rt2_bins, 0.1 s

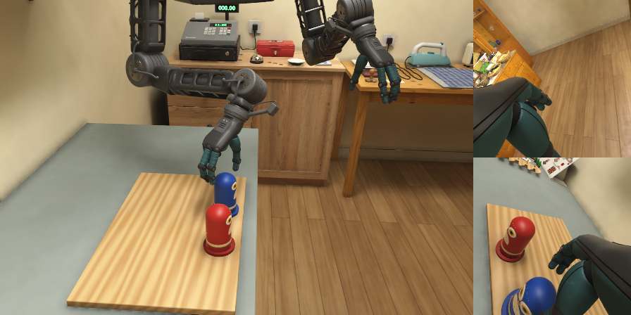R 408 -248 936, 0 1 -100, 22 -97 -1, 71, tips 15 3 124, 24 89 125, 7 90 126, -10 41 60. L 490 146 1104, 0 0 -100, -100 0 0, 96, tips 15 12 123, 21 -106 124, 4 -106 125, -13 -107 122. Base. Camera 1116 -647 1405, -75 47 -47, 52 85 1

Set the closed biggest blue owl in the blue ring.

0 125 118 141 128 128 128 64 128 128 128 128 128 128 128 128 128 128 128 130 128 128 128 128 128 128 0 128 128 128 128 128 128 128 128 128 128 128 128 128 128 128
